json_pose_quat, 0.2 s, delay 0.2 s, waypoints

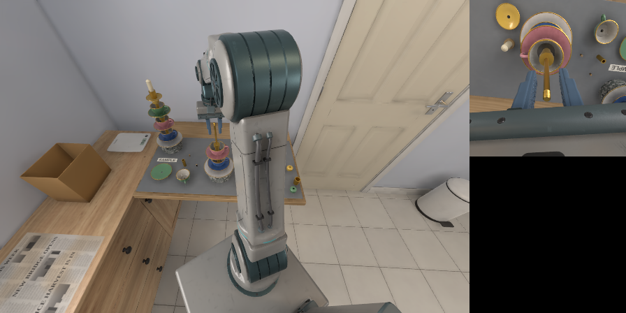R 492 -99 1120, 0 1 -100, 37 93 1, 29. Base. Head -31 48. Camera -9 109 1554, 58 -35 -74, -52 -86 0
{"arm": {"position": [0.492, -0.099, 1.120], "rotation": [0.001, -0.189, -0.982, -0.006], "gripper": 0.029}, "base": [0.000, 0.000, 0.000], "head": [-0.541, 0.831]}

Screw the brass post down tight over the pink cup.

{"arm": {"position": [0.491, -0.098, 1.132], "rotation": [0.063, -0.076, -0.995, -0.005], "gripper": 0.032}, "base": [0.001, 0.000, 0.001], "head": [-0.539, 0.831]}
